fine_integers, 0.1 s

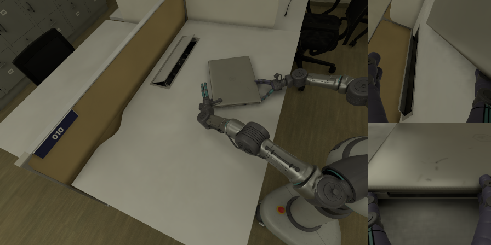R 508 64 816, 32 90 -30, 95 -31 8, 83, tips 0 -55 94, 8 49 97, -8 50 96. L 573 296 855, 89 -42 -18, -29 -22 -93, 83, tips 0 50 96, 8 -49 97, -8 -50 97. Camera -19 525 1577, 56 -8 -83, -35 -93 -15
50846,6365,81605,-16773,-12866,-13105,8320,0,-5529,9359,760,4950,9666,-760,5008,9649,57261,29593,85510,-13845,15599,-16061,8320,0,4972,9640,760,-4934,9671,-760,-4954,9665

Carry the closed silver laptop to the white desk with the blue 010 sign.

51565,6935,81577,-16801,-12797,-13132,7896,0,-4256,9833,760,4898,9687,-760,4776,9752,58132,28874,85574,-13990,15472,-16476,8320,0,5074,9598,760,-4936,9670,-760,-4936,9670
